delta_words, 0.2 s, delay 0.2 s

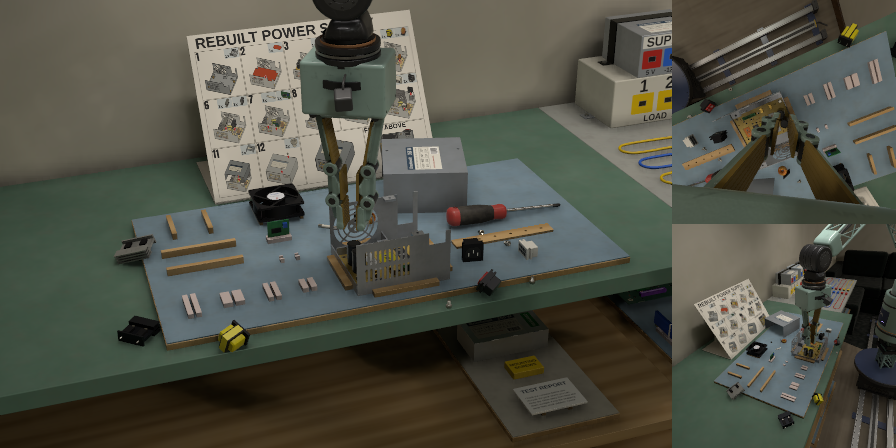R 1 694 1375, 0 100 -1, -97 0 25, 16. Base. Camera 816, -2 46 89, 100 3 0

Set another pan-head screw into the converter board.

R left 4 up 7 away 27 cw 28 close 1 B500500500
